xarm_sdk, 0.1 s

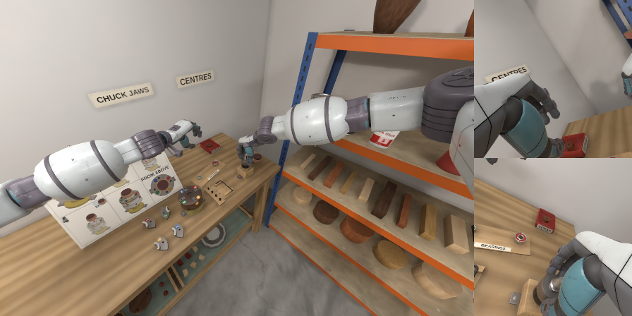R 778 -28 108, -1 1 -100, 87 49 0, 42, tips 21 26 153, 34 88 154, 9 88 155. L 778 221 221, 54 -18 -82, -78 25 -57, 36, tips 21 -30 153, 34 -87 154, 8 -87 154. Base. Head 2 40. Camera 153 1 644, 76 2 -65, 3 -100 0
right.set_servo_cartesian([778.0, -27.8, 107.9, -179.9, -0.6, 119.4])
right.set_gripper_position(298)
right.move_thumb(20.8, 25.7, 153.1)
right.move_index(33.9, 87.8, 154.4)
right.move_middle(8.9, 87.8, 154.5)
left.set_servo_cartesian([778.5, 220.9, 221.4, -145.1, -0.3, -107.8])
left.set_gripper_position(259)
left.move_thumb(21.2, -30.0, 153.0)
left.move_index(34.2, -86.6, 154.4)
left.move_middle(8.5, -86.9, 154.3)
base.move(0.0, 0.0, 0.0)
head.move(1.5, 40.4)

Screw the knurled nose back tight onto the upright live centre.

right.set_servo_cartesian([780.1, -27.8, 107.9, -179.7, -0.1, 101.9])
right.set_gripper_position(190)
right.move_thumb(22.2, 47.6, 148.2)
right.move_index(32.5, 78.7, 152.5)
right.move_middle(8.2, 77.7, 151.5)
left.set_servo_cartesian([779.0, 221.7, 221.4, -145.1, -0.3, -107.7])
left.move_thumb(21.2, -29.3, 153.6)
left.move_index(34.2, -85.9, 154.4)
base.move(0.0, 0.1, 0.0)
